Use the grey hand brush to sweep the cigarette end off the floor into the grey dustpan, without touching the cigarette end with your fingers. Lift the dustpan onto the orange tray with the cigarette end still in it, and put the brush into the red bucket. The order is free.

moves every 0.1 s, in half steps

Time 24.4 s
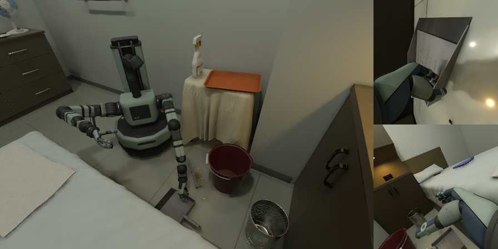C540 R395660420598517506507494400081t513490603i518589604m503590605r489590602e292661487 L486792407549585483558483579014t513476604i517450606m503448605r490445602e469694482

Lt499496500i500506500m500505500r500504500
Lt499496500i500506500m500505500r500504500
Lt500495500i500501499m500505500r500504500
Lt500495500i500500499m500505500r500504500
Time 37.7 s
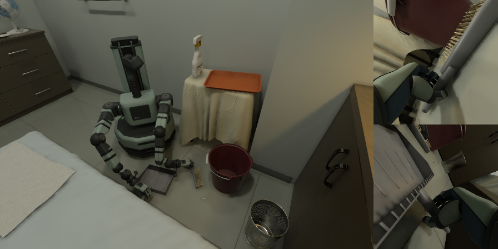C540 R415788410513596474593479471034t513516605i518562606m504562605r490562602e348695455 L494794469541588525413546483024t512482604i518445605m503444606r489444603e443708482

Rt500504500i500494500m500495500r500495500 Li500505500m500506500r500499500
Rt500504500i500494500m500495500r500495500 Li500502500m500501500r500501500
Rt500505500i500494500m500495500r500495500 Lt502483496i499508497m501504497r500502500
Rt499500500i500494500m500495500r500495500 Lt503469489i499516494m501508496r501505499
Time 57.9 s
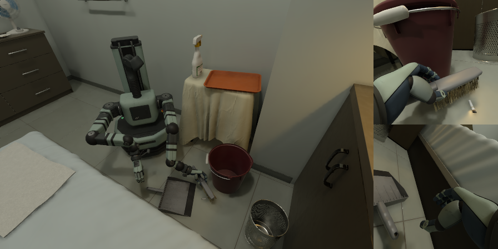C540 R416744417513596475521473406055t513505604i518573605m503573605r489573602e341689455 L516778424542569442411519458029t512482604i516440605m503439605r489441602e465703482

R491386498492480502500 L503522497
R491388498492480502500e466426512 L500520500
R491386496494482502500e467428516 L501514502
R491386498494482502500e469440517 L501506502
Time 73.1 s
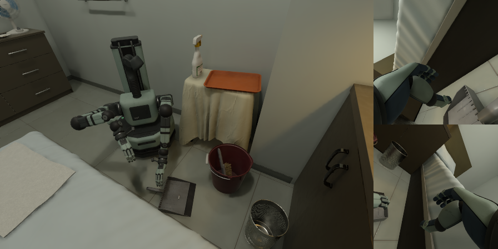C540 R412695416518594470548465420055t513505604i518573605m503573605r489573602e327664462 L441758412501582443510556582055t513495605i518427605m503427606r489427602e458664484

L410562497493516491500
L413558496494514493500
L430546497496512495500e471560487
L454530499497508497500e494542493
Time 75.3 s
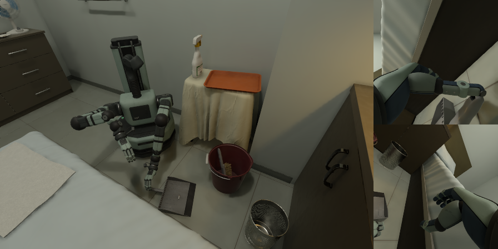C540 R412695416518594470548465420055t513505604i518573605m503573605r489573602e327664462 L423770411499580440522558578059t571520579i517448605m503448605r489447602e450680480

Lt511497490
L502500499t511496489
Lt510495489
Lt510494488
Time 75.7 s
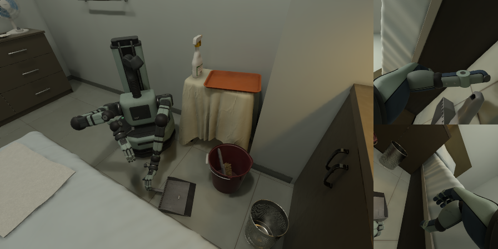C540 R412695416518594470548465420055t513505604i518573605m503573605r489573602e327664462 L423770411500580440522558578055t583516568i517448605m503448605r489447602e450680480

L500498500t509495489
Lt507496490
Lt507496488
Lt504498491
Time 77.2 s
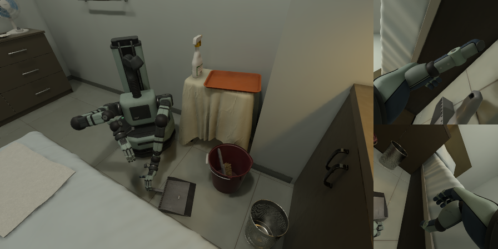C540 R412695416518594470548465420055t513505604i518573605m503573605r489573602e327664462 L424772411499580440522558578043t599503542i517448605m503448605r489447602e449681480

L499540502
L499540502e501544498
L501540502e508546500
L502542499e509548502
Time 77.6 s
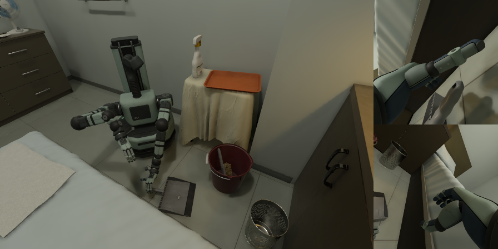C540 R412695416518594470548465420055t513505604i518573605m503573605r489573602e327664462 L423781411500580440522558578043t599503542i517448605m503448605r489447602e449690479

L500540500500502500500e501546502
L500542500
L500540500
L501538502
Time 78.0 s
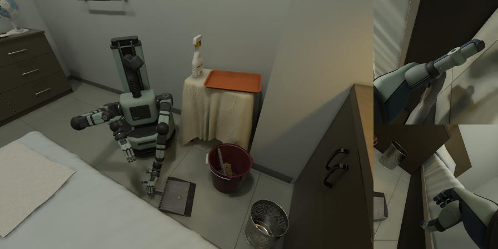C540 R412695416518594470548465420055t513505604i518573605m503573605r489573602e327664462 L423790411499580441522558578043t599503542i517448605m503448605r489447602e449699480

L499534502
L500526500
L500514500
L500504500
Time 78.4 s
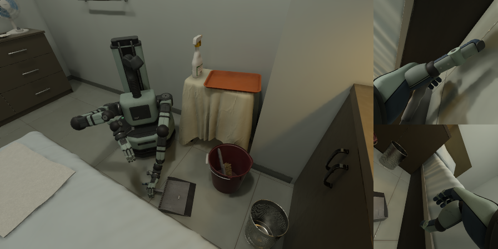C540 R412695416518594470548465420055t513505604i518573605m503573605r489573602e327664462 L423795411499580441522558578043t599503542i517448605m503448605r489447602e448705481

hold
hold
Li500505500m500506500r500507500
Li500516494m501515492r501515493
Li500516494m501515492r501515493
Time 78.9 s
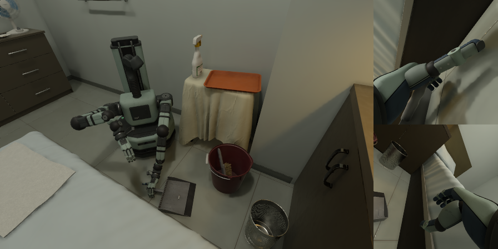C540 R412695416518594470548465420055t513505604i518573605m503573605r489573602e327664462 L423795411499580441522558578037t599503542i518454605m504454604r490454601e448705481

Li499513494m501514491r502514492
Li499508494m500513489r502513490
Lm500512489r502512490
Li500503496m500511488r502511489
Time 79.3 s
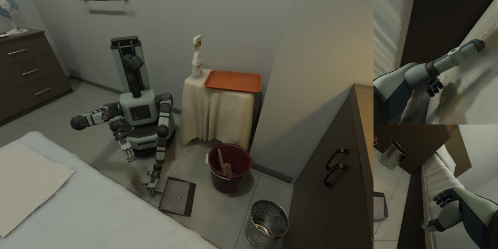C540 R412695416518594470548465420055t513505604i518573605m503573605r489573602e327664462 L423795411499580441522558578020t599503542i517468596m504472590r492472588e448705481

Li500503496m500506490r501509488
Li499503496m500503492r501506490
Li499503496m500501494r500503492
Li499502495m500500494r500502492
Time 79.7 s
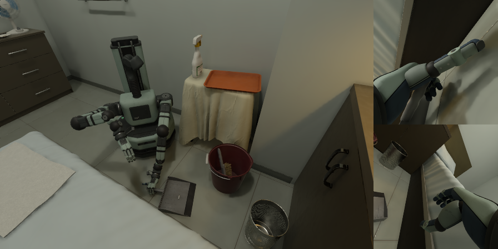C540 R412695416518594470548465420055t513505604i518573605m503573605r489573602e327664462 L423795411499580441522558578016t600503542i516471592m504478580r493480577e448705481

Li500502496m500500495r500502492
Li500501496m500500495r500502492
Li500501496m500499495r500501493
Li500501496m500499495r500499495
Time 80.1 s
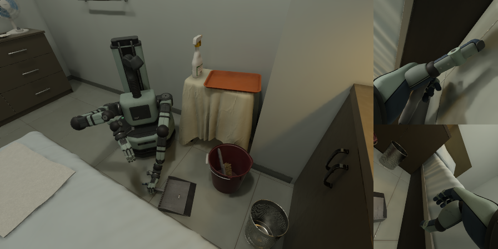C540 R412695416518594470548465420055t513505604i518573605m503573605r489573602e327664462 L423795411499580441522558578014t600503542i516474586m504478572r493482567e448705481

Li500501495m500499495
Li500501495m500498495
Li500501495m500498495
L502498499i500501495m500498496
Li500500495m500498496r500500499
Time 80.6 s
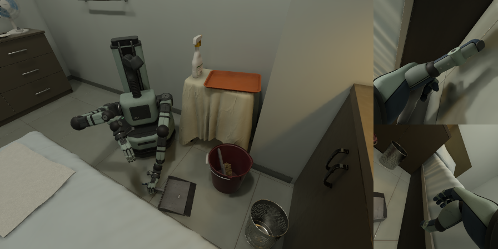C540 R412695416518594470548465420055t513505604i518573605m503573605r489573602e327664462 L424795411499580440522558578015t600503542i516476577m504475564r493481564e448705481

Li500500495m501498495r500499498
Li500500496m501498496
L502496499498500494500i500499496m501497496
L502494499496500485500i500499496m500497496
L504486499495500476500i500499495
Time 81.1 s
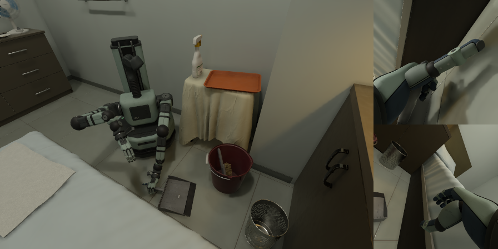C540 R412695416518594470548465420055t513505604i518573605m503573605r489573602e327664462 L424795411503580439525558577017t600503542i516475571m505472561r493480562e448705481

L504476501494500473500i500499495
L506460500495500476500i500499496r500500499
L504446501498500484500i500498496
L502438499i500498496
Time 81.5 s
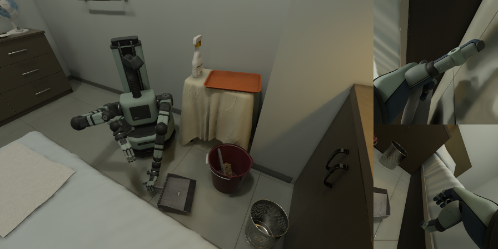C540 R412695416518594470548465420055t513505604i518573605m503573605r489573602e327664462 L425788411514577437533556576018t599503542i516473565m506472562r493480563e447698480

L500440500498500494500i500498496
L501442502i501498496
L501442502
L502446499
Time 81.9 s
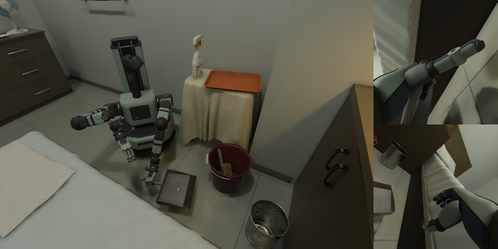C540 R412695416518594470548465420055t513505604i518573605m503573605r489573602e327664462 L425776411515576437534556576019t599503542i517471560m506472562r493480563e449686479

L500456500
L500472500
hold
L500496500501500496500
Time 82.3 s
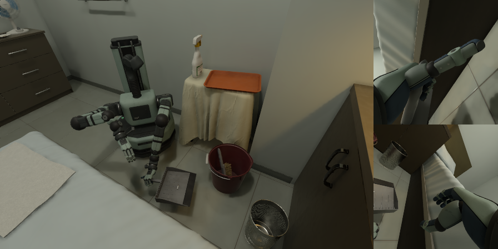C540 R412695416518594470548465420055t513505604i518573605m503573605r489573602e327664462 L425770411515576437534556576019t599503542i517471560m506472562r493480563e450681480

hold
hold
hold
R501494502 L501494502
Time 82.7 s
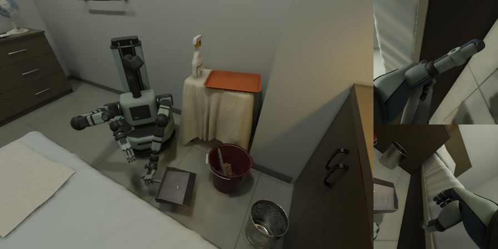C540 R412695416518594470548465420055t513505604i518573605m503573605r489573602e327664462 L425770411516576437534556576019t599503542i517471560m506472562r493480563e450681480

R501486502e502488499 L501486502e504490499
R501474502e502476499 L500474500e504480499
R500464500e501466498 L502462499e502468499
R500456500e502460499 L500456500e500460500
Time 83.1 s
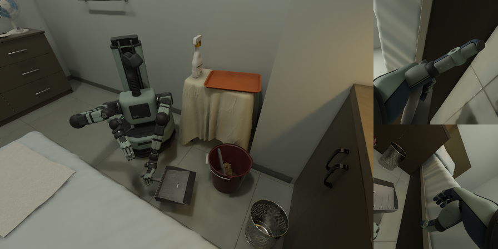C540 R412691416518594470548465420055t513505604i518573605m503573605r489573602e327660462 L425766411516576437534556576019t599503542i517471560m506472562r493480563e451676480

R501448502e502454501 L501446502e502452501
R501450502e502456501 L499448502e502454501
R501454502e502460499 L500452500e500458500
R501458502e501460498 L500458500e498460501
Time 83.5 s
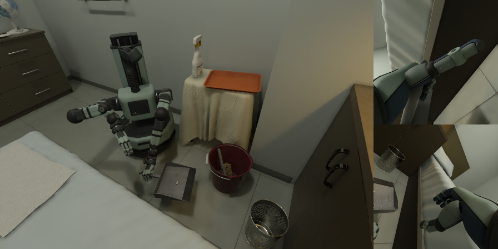C540 R412680416518594470548465420055t513505604i518573605m503573605r489573602e327650462 L425755411516576437534556576019t599503542i517471560m506472562r493480563e451666480

R501454502e502458499 L501454502e498456501
R500458500e502462499 L501458502e498462501
R500462500e502466499 L501460502e500466500
R501466502e501468498 L500464500e500468500
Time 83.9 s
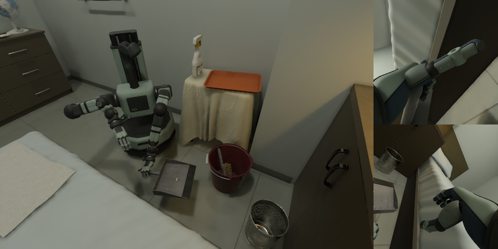C540 R412672416518594470548465420055t513505604i518573605m503573605r489573602e327642462 L425747411516576437534556576019t599503542i517471560m506472562r493480563e451658480

R501460502e501462498 L500458500e500464500
R501454502e502458499 L501454502e500458500
R501458502e500460500 L501458502e498462501
R501462502e501464498 L500460500e498464501
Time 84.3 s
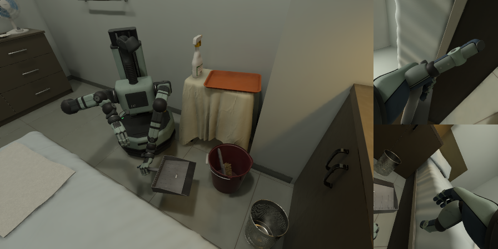C540 R413664416518594470548465420055t513505604i518573605m503573605r489573602e327634462 L425738411516576437534556576019t599503542i517471560m506472562r493480563e451650480

R500460500e501462498 L500458500e500462500
R501454502e500458500 L501452502e500458500
R501458502e500460500 L501456502e498460501
R501458502e502462499 L500458500e498462501
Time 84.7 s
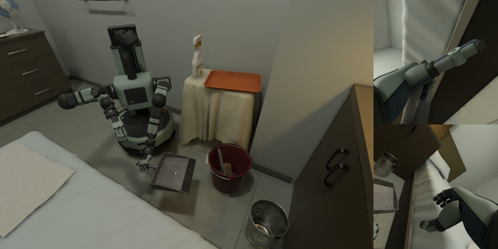C540 R413655416518594470548465420055t513505604i518573605m503573605r489573602e327625462 L425730411516576437534556576019t599503542i517471560m506472562r493480563e451641480

R501460502e501464498 L500460500e500464500
R501456502e501462498 L501458502e500462500
R501456502e499460498 L501456502e500460500
R501456502e500458500 L501454502e498458501
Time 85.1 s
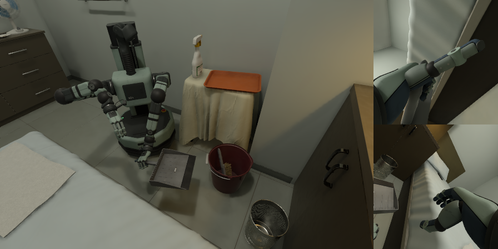C540 R413646416518594470548465420055t513505604i518573605m503573605r489573602e328617462 L425722411516576437534556576019t599503542i517471560m506472562r493480563e451633480

R501460502e500460500 L501456502e498460501
R501460502e500462500 L501456502e500462500
R501462502e499466498 L500462500e500466500
R499470502e499470496 L500470500e498474499
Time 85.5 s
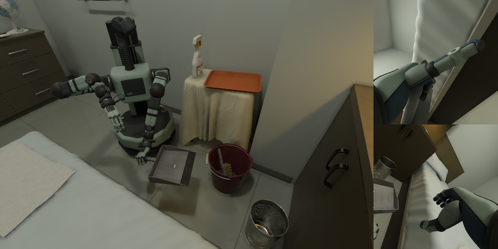C540 R413639416518594470548465420055t513505604i518573605m503573605r489573602e327608462 L425714411516576437534556576019t599503542i517471560m506472562r493480563e451625480

R499482502e499482496 L501482502e496486499
Le498496499
hold
hold
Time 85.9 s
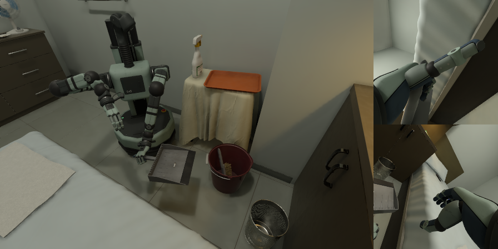C540 R412637416518594470548465420055t513505604i518573605m503573605r489573602e327606462 L425712411516576437534555576019t599503542i517471560m506472562r493480563e451623480

hold
L513468502
L528438504
L541410507499502496500
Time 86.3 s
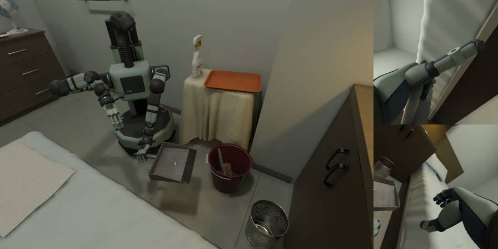C540 R412637416518594470548465420055t513505604i518573605m503573605r489573602e327606462 L427708411516576437534556576019t599503542i517471560m506472562r493480563e452617481

L548400509
L550392509501502496500
L550390509
L552392508501502498500
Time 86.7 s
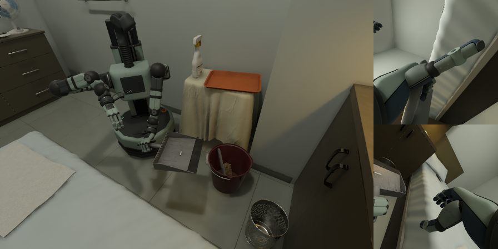C540 R412637416518594470548465420055t513505604i518573605m503573605r489573602e327606462 L437688412515576437536555575019t599503542i517471560m506472562r493480563e456596488

L552392508
L554394506
L557394504499498496500
L563400503499494496500
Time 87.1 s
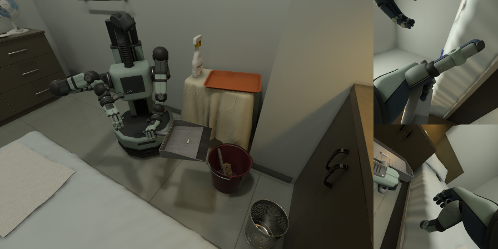C540 R412637416518594470548465420055t513505604i518573605m503573605r489573602e327606462 L449663413515576437536555575019t599503542i517471560m506472562r493480563e461580500

L566402500499490498500
L572406498501486498500
L576410495501484496500
L581418493501480496500
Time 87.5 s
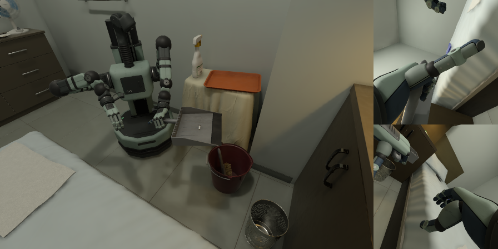C540 R412637416518594470548465420055t513505604i518573605m503573605r489573602e327606462 L465644413521577439529554579019t599503542i517471560m506472562r493480563e464570512

L587424490499476496500
L592430488499470498500
L597436489499466498500
L598446501499464496500
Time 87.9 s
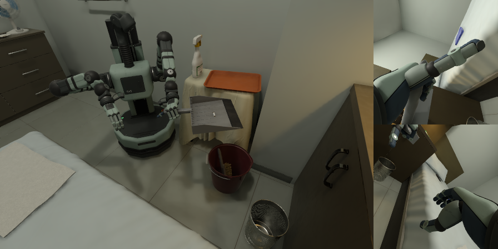C540 R412637416518594470548465420055t513505604i518573605m503573605r489573602e327606462 L484630411532577444512555583019t599503542i517471560m506472562r493480563e465567518

L600450515499462496500
L599458532501460496500
L597466547501460498500
L592474561499462498500
